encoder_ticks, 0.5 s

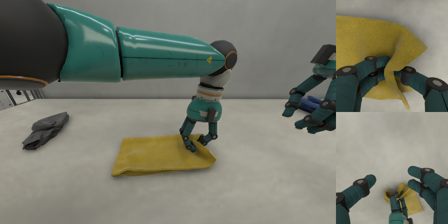R joints 45 67 -22 109 87 -94 -120, 434 -286 938, 4 26 -97, -95 30 4, 49, tips 0 -34 146, 12 32 147, -12 32 147. L joints 83 4 -64 54 -117 94 -21, 481 -81 820, -1 11 -99, 10 -99 -11, 1, tips 0 9 142, 12 -10 144, -12 -9 144. Torso joints 474. Base. Head 0 25. Camera 200 0 1059, 91 0 -42, 0 -100 0
2559,2816,1799,3286,3042,973,681,49,0,-34,146,12,32,147,-12,32,147,2993,2089,1324,2664,719,3118,1814,1,0,9,142,12,-10,144,-12,-9,144,474,0,0,2048,2049,2332

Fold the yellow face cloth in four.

2559,2816,1800,3287,3043,973,682,49,0,-34,146,12,32,147,-12,33,147,2989,2122,1339,2721,730,3127,1835,0,0,-13,129,12,9,135,-12,10,135,474,0,0,2048,2049,2332
